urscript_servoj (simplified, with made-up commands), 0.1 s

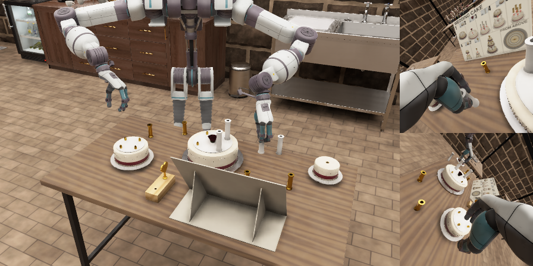R joints 68 79 -73 119 77 -39 -25, 574 -337 997, 24 -13 -96, 50 87 1, 62, tips 21 17 153, 30 98 154, 6 99 155. L joints 66 60 -74 102 36 -61 67, 710 359 906, 0 0 -100, -97 -23 -1, 14, tips 22 -40 153, 30 -74 154, 6 -74 154. Torso joints 551. Base. Camera 2110 132 1750, -86 -3 -51, -3 100 -1
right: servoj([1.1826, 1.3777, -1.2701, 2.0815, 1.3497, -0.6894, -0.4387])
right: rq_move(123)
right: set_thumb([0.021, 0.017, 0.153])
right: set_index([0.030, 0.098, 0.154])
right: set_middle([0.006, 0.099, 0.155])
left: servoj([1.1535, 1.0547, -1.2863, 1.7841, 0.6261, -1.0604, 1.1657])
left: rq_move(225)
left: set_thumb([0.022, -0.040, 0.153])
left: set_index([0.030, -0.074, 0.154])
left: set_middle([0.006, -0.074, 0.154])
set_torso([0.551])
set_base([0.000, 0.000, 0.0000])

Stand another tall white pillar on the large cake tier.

right: set_index([0.030, 0.099, 0.154])
left: servoj([1.1518, 1.0741, -1.2699, 1.9224, 0.6133, -1.1717, 1.2359])
left: rq_move(255)
left: set_thumb([0.022, -0.051, 0.150])
left: set_index([0.029, -0.067, 0.152])
left: set_middle([0.006, -0.071, 0.153])
set_base([0.000, 0.000, -0.0001])
